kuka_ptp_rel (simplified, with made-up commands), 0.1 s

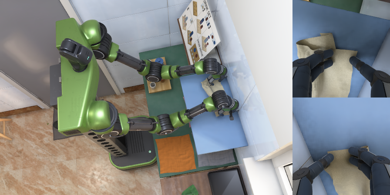R joints -6 36 84 -8 -82 -170, 714 -172 372, -2 0 -100, -99 11 2, 30, tips 0 -24 146, 12 23 147, -12 23 147. L joints -18 41 76 -14 -82 -159, 710 40 371, -5 0 -100, 99 10 -5, 33, tips 0 26 145, 12 -24 147, -12 -24 146. Torso joints 758. Base. Camera 350 -612 1825, -6 40 -91, 98 -16 -13

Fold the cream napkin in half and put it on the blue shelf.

R: PTP_REL {A1 0.02, A2 -0.10, A3 0.00, A4 0.32, A5 0.28, A6 -0.51}
R: GRIP(30.4)
L: PTP_REL {A1 0.16, A2 0.18, A3 -0.19, A4 -0.25, A5 -0.11, A6 0.41}
L: GRIP(30.6)
L: SET_thumb({thumb_x 0.0, thumb_y 5.0, thumb_z 1.0})
L: SET_index({index_x 0.0, index_y -1.9, index_z 1.0})
L: SET_middle({middle_x 0.0, middle_y -3.0, middle_z 2.0})
